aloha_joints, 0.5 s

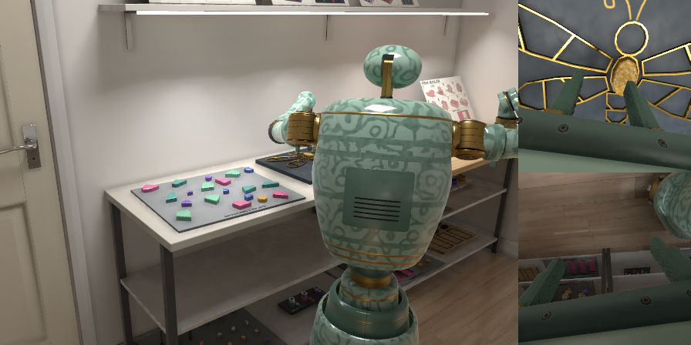R joints 73 84 -43 123 -133 133 109, 399 -401 152, 0 0 -100, -87 49 0, 110. L joints 83 30 -44 57 105 -136 110, 656 332 66, 1 0 -100, 71 -71 0, 52. Torso joints 212. Base. Camera -1323 6 638, 91 24 -32, 26 -97 0
[1.446, 0.517, -0.761, 1.002, 1.828, -2.373, 1.927, 0.47, 1.282, 1.468, -0.750, 2.142, -2.315, 2.324, 1.894, 1.00, 0.212, 0.000, 0.000, 0.000]

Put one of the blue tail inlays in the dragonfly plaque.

[1.232, 0.871, -0.658, 1.429, 2.094, -2.488, 1.502, 0.47, 1.279, 1.468, -0.751, 2.142, -2.315, 2.320, 1.896, 1.00, 0.212, 0.000, 0.000, 0.000]
